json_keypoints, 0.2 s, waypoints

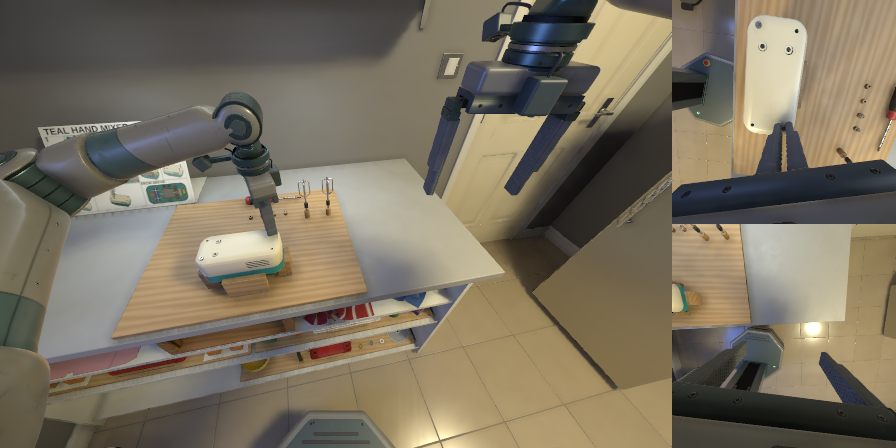R 451 -225 1193, 0 0 -100, 0 -100 0, 128. L 534 162 1013, 0 0 -100, 89 45 0, 8. Base. Camera 138 0 1402, 73 0 -69, 0 -100 0
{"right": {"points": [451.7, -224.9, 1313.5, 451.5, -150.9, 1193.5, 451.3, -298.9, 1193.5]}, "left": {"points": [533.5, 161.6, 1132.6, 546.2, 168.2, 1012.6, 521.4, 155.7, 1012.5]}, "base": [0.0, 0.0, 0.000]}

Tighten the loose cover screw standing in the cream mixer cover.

{"right": {"points": [451.4, -224.4, 1313.7, 451.3, -150.4, 1193.7, 451.1, -298.4, 1193.7]}, "left": {"points": [533.2, 161.5, 1133.1, 541.8, 176.9, 1013.2, 524.2, 147.0, 1013.1]}, "base": [0.5, 0.3, 0.000]}
